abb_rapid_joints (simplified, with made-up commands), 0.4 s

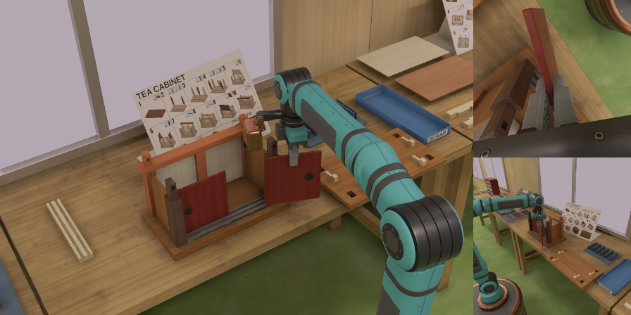R joints 2 -10 104 1 86 -79, 551 -17 1021, 0 1 -100, -97 23 0, 6. Base. Camera -668 596 2042, 75 -28 -59, -38 -92 -5
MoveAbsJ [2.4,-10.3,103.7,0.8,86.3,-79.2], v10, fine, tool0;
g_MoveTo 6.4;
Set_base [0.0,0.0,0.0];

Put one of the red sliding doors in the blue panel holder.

MoveAbsJ [12.8,-4.9,98.3,0.4,86.5,-73.6], v300, fine, tool0;
g_MoveTo 0.0;
Set_base [-0.1,0.1,0.0];
